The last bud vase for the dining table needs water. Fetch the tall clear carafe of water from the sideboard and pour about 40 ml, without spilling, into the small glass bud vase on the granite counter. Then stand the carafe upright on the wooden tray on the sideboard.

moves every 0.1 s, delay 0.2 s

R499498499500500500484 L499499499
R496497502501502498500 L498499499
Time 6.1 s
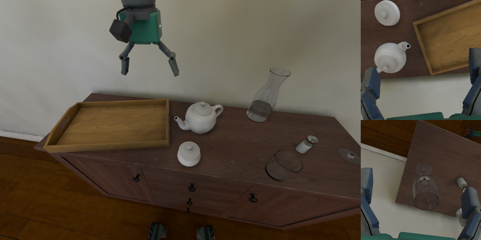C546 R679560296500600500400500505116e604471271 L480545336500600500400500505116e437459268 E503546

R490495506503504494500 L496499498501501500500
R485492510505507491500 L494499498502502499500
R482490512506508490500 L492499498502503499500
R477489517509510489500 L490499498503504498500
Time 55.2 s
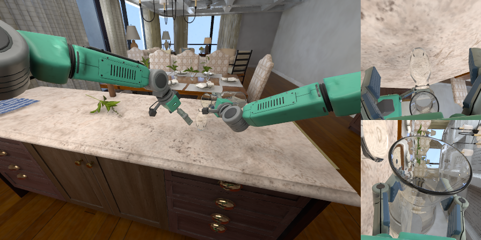C531 R541566409484506598516402509053e599517303 L500577385542585532439500579116e425506303 E500530

R499497498502500496500
R499497498503500496500
hold
R499497498502500496500
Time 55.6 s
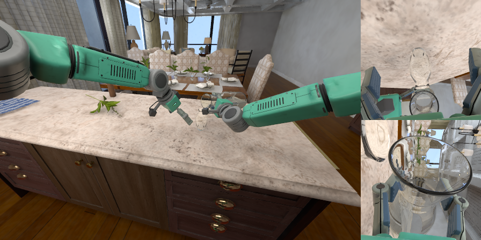C531 R541567409484506598516402509053e599517303 L500577385542585532439500579116e425506303 E500530

R499497498502500496500
hold
R498496498503500496500
hold
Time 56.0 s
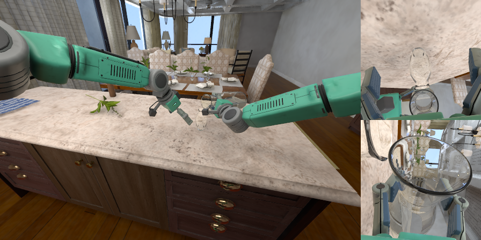C531 R541567409484506598514401508053e599518303 L500577385542585532439500579116e425506303 E500530

R498496498502500495500
R499496498502500495500
R499495498
R499495498503500496500
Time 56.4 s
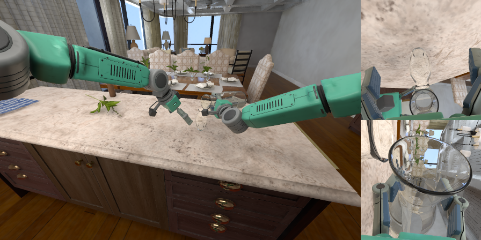C531 R541567409484505599513401507053e599518303 L500577385542585532439500579116e425506303 E500530

hold
hold
R499495498502500496500
hold
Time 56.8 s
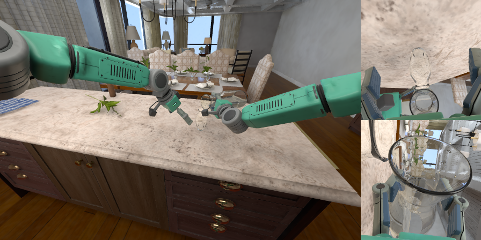C531 R541567409484504599511401506053e598518303 L500577385542585532439500579116e425506303 E500530

hold
hold
hold
hold
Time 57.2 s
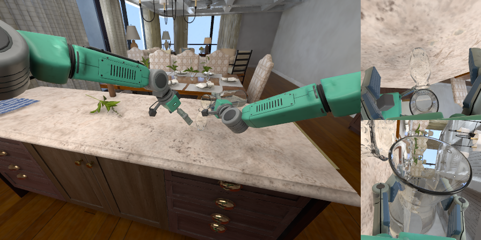C531 R541567409484504599510401506053e598517303 L500577385542585532439500579116e425506303 E500530

hold
hold
hold
hold
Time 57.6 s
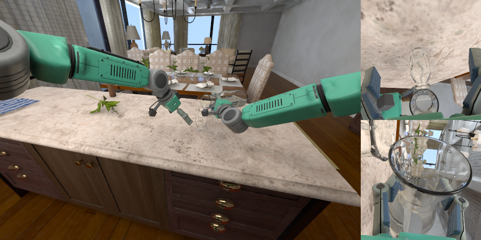C531 R541567409484504599510401506053e598517303 L500577385542585532439500579116e425506303 E500530

hold
hold
hold
hold
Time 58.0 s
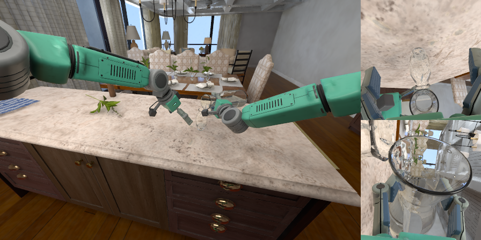C531 R541567409484504599510401506053e598517303 L500577385542585532439500579116e425506303 E500530

R498496498503500496500
hold
hold
R499495498
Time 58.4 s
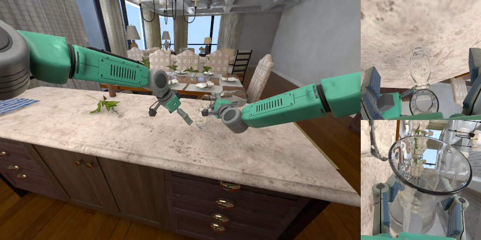C531 R541567409484504599510401505053e598517303 L500577385542585532439500579116e425506303 E500530

hold
hold
hold
R499496498502500496500
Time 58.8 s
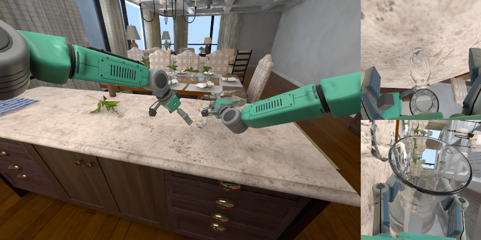C531 R541566409484503599509401505053e598517303 L500577385542585532439500579116e425506303 E500530

hold
hold
R498495498
hold
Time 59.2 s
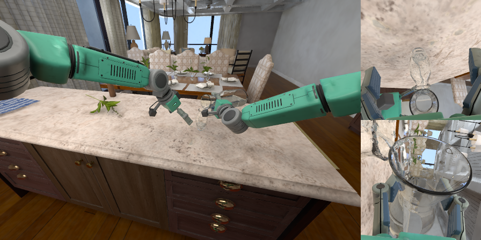C531 R541566409484503599508400505053e598517303 L500577385542585532439500579116e425506303 E500530

hold
hold
hold
hold
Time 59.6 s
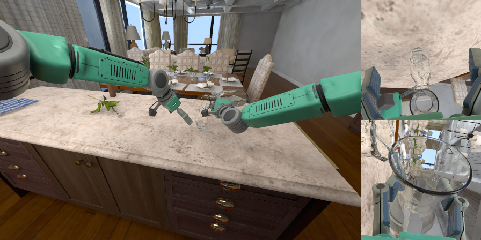C531 R541566409484503599508400505053e598517303 L500577385542585532439500579116e425506303 E500530

hold
hold
hold
hold
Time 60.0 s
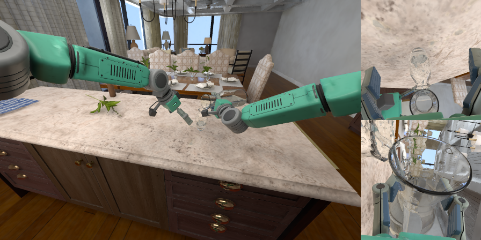C531 R541566409484503599508400505053e598517303 L500577385542585532439500579116e425506303 E500530

hold
hold
R499497498501500499500
R500497498500500501500
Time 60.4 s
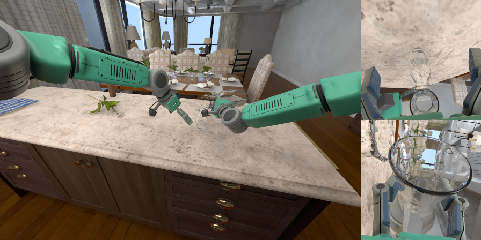C531 R541566409484503599508400505053e598517303 L500577385542585532439500579116e425506303 E500530

R501497499499500502500
R501496499499500503500
R500496499499500502500
R499497498499500501500
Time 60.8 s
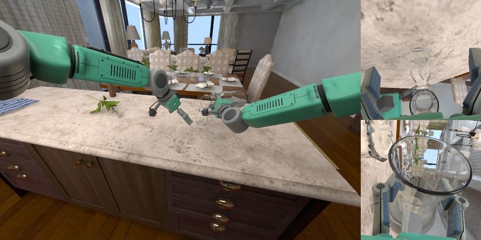C531 R541567409483505598513401507053e599517303 L500577385542585532439500579116e425506303 E500530

hold
R499496498
hold
hold
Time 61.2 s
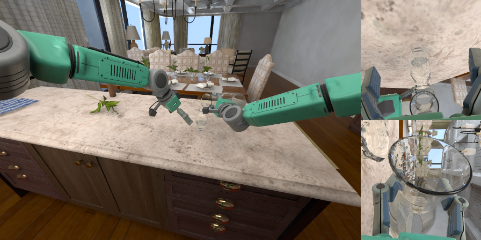C531 R541567409483508598519402511053e600518302 L500577385542585532439500579116e425506303 E500530

hold
hold
hold
hold
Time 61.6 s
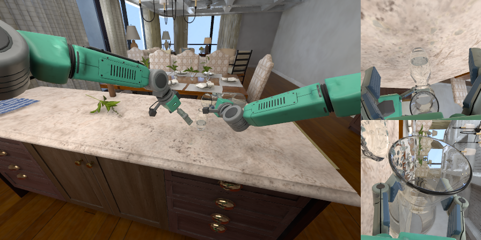C531 R541567410483508598519402511053e600518302 L500577385542585532439500579116e425506303 E500530

hold
hold
hold
hold
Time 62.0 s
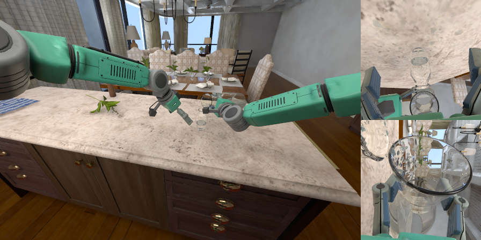C531 R541567410483508598519402511053e600518302 L500577385542585532439500579116e425506303 E500530

hold
L496497495
R499495497502500498500 L492495492
R500494496501500499500 L486493487500499500500
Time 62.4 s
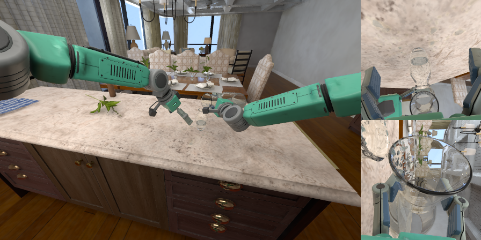C531 R541567410483508598519402511053e600518302 L500577385542585532439500579116e425506303 E500530

R501493494500500500500 L481492482
R502492492499500501500 L475489476500498500500
R503490491499500502500 L471488472500497500500
R505489490499500503500 L469486469500497500500e472479482
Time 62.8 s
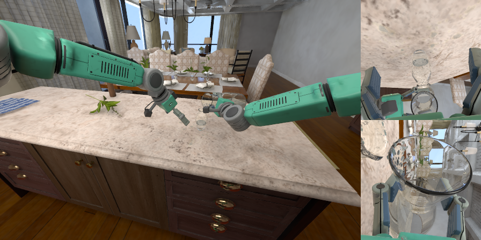C531 R542566409483508598521403512053e601517302 L496575380541585533438500578116e420501300 E500530

R506488488498500504500 L468487468500497500500
R506487486497500506500 L467487469500497500500
R506486484496500508500 L467487469500497500500
R508485481495500509500 L467487469
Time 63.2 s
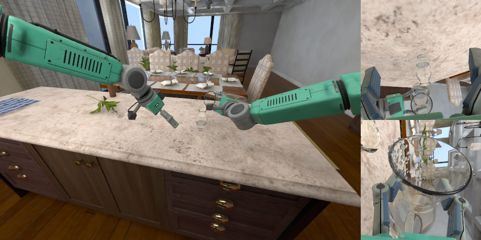C531 R544564405482512598530406517053e606515299 L483571369540585535434500575116e408491292 E500530

R509484480495500510500 L468487469499498501500
R508483479495499510500 L468487469499497501500
R508482478494499511500 L468487469500497500500
R508481477493500512500 L467488469500497500500
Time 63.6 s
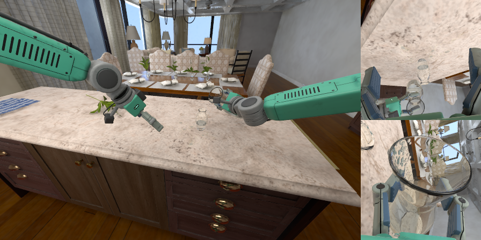C531 R548559399480518596545415526053e614511294 L470566357539585536432500573116e398482280 E500530

R508481475493500513500 L467488469500497500500e473495471
R507481474494500513500 L467487469499497501500e472497470
R507481474494499513500 L467487469499497501500
R506480474493499514500 L468487470500497500500
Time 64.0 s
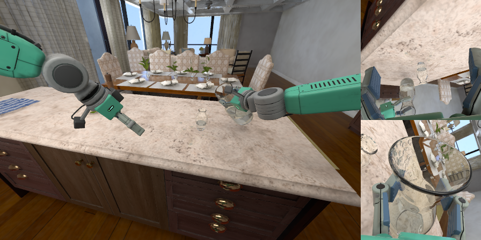C530 R551553390475525593562430535053e623508286 L457562345537584538428500570116e387477266 E500530

R506480474493500514500 L469489471500497500500
R505480475493500513500 L473490475
R504481475493500513500 L478491480500498501500
R504482477494500512500 L484494487
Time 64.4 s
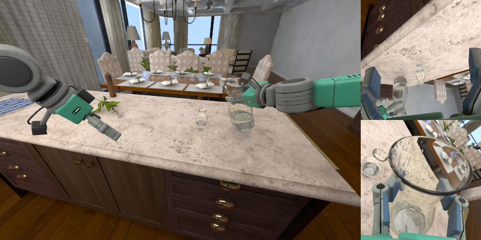C530 R555547379468530590576451543053e632505276 L444557333536584540425500567116e375476251 E500530

R504482478494500512500 L490495491
R504483479495500511500 L495497495
R503484480495500510500
R502486483496500509500
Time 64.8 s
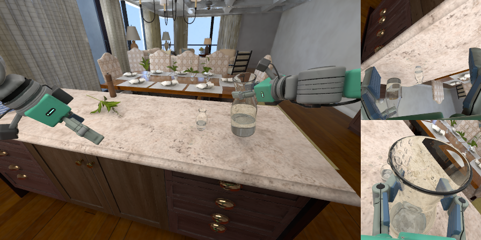C530 R557540370462534586584473547053e638503267 L438555327535585541424500565116e370477242 E500530

R501487485496499508500
R501489487497500506500
R501489488498500505500
R500491490498500504500
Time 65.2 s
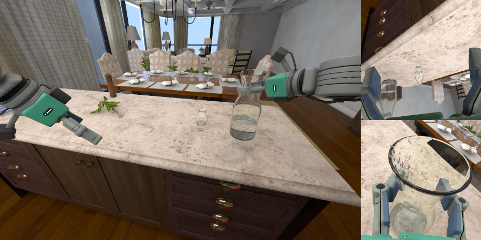C530 R558536363457534583586489549053e642503261 L437555327534585540424500565116e370477242 E500530

R500493493498500503500
R500494495499500502500
hold
R499496497500500501500
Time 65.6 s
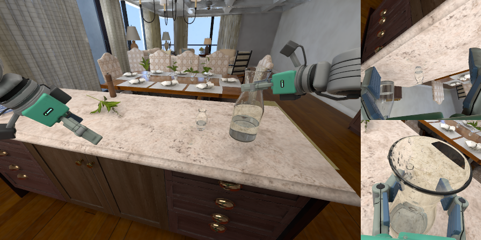C530 R558533360455535582587496549053e643502257 L437554327534585540424500565116e370477242 E500530

R499496498500500501500
R499496498499500501500
R499497498499500501500
hold
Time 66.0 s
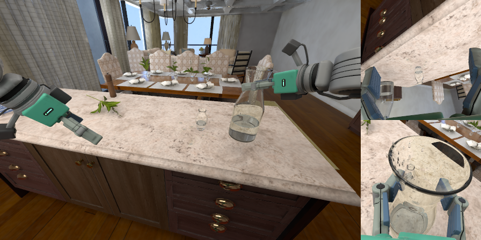C530 R558533360454534582587498550053e644502257 L437555327534585540424500565116e370477242 E500530

hold
B500497500
B499491499
R501496498500500501500 B499484498
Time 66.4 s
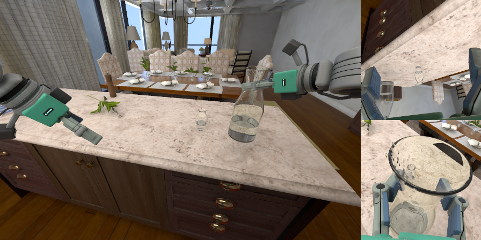C530 R558533360454535582587500550053e644502257 L437555327534585540424500565116e370477242 E500530

B498477497
B498470497
R506498498 B497464496
B497458496
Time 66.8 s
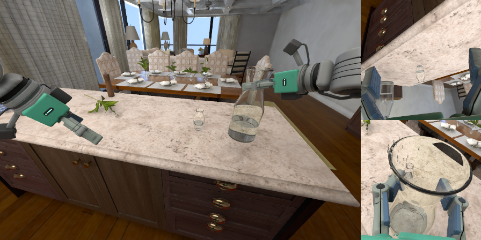C530 R559532360454535581587500549053e646502256 L438555327535585540424500565116e372477242 E500530

B496453495
B496449494
B495444493
B495440493
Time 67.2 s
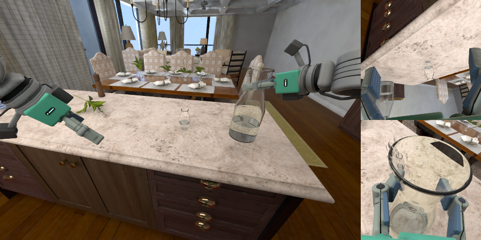C530 R559533360453535581587500549053e646502256 L438555327534585540424500565116e372477243 E500530

B494435493
B494432492
B494428492
B494426492
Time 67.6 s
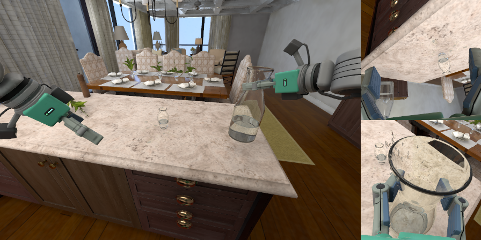C530 R559533360453535581587500549053e645502256 L438555327535585540424500565116e372477242 E500530

B494425492
B494424491
B494424491
B493424491
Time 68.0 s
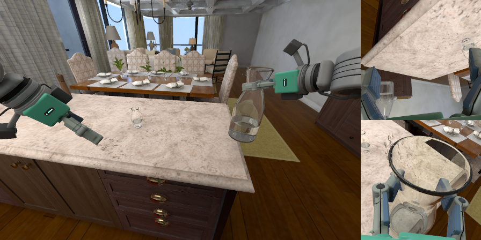C530 R559533360453535581587500550053e645502256 L438555327534585540424500565116e371477242 E500530

B493425492
B494426492
B494428492
B494430492
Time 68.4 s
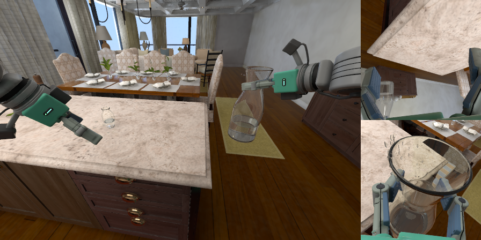C530 R558533360453535581587500550053e644502256 L437555327534585540424500565116e370477242 E500530

B494433492
B495437493
B495442493
B496446494
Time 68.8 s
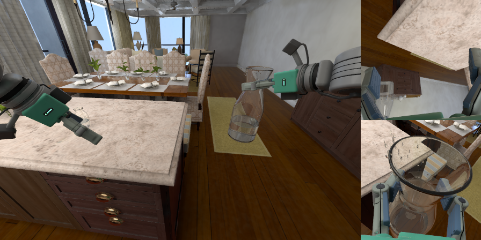C530 R558533360453535581587501550053e643502257 L437554327534585540424499565116e369477242 E500530

B496451494
B497456495
B497462496
B497468496
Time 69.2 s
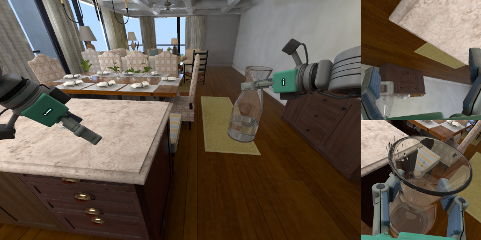C530 R558533360453534581587501550053e642502257 L437554327534585540424499565116e368478242 E500530

B498474497
B499481498
B499487499
hold
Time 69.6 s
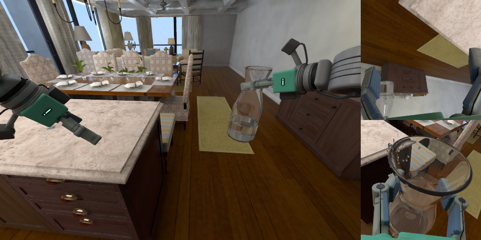C530 R557533360453534581587501550053e642502257 L436554327534585540424499565116e368478242 E500530

B502496499
B508492496
B516483493
B523474491
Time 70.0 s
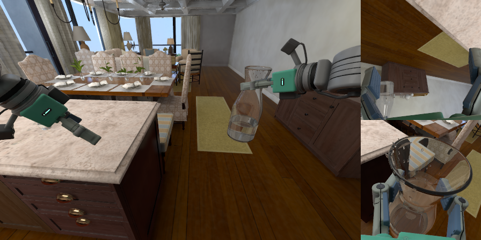C530 R557533360453534581587500550053e642502257 L436554327534585541424499565116e368478242 E500530

B528467489
B534461486
B538456484
B542452482
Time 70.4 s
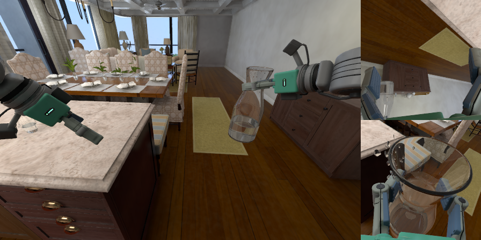C530 R559533360454535582587500549053e647502256 L438555327535585540424500565116e373477243 E500530

B545450481
B547449480
B547448480
B546447480
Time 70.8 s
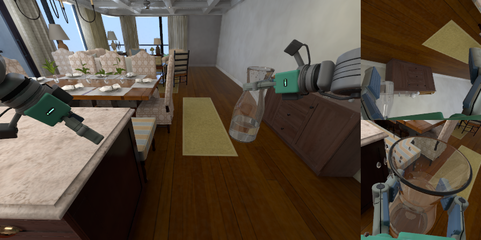C530 R559533360453535581587501549053e645502256 L438555327534585540424499565116e371477243 E500530

B545449481
B542452482
B539456483
B534461485
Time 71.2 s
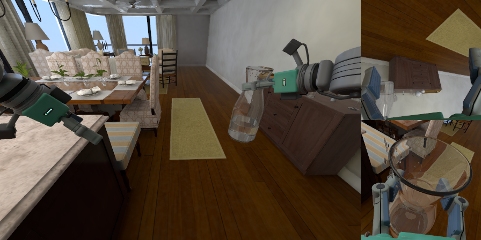C530 R558533360453535581587500550053e644502256 L437555327534585540424500565116e370477242 E500530

B529468488
B523475491
B516482493
B509490496
